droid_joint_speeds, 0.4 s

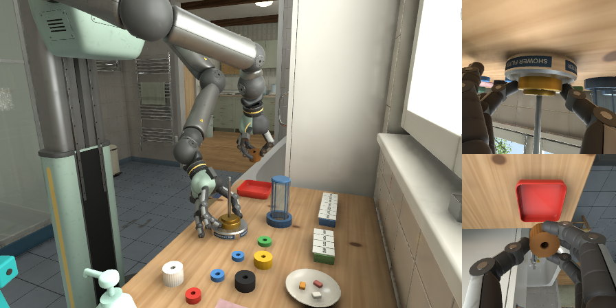R joints 68 1 -93 64 -59 -5 -37, 516 151 157, -4 38 -92, -100 -9 0, 33, tips 0 -19 143, 23 13 144, 0 32 147, -23 15 144. L joints 43 12 -113 76 25 -46 -16, 512 -87 35, 70 -34 -62, 43 90 0, 52, tips 0 37 144, 23 -78 145, 0 -33 146, -23 -78 145. Torso joints 902. Base. Camera 773 -702 385, -36 90 -25, 93 38 0

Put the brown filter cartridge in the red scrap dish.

[-0.27, -0.18, -0.13, -0.47, 0.35, 0.01, -0.15, 0.86, 0.000, 0.000, 0.000, 0.000, 0.000, 0.000, 0.000, 0.000, 0.000, 0.000, 0.000, 0.000, 0.00, 0.00, 0.00, 0.00, 0.00, 0.00, 0.00, 0.70, 0.000, 0.000, 0.000, 0.000, 0.000, 0.000, 0.000, 0.000, 0.000, 0.000, 0.000, 0.000, 0.000, 0.000, 0.000, 0.000]
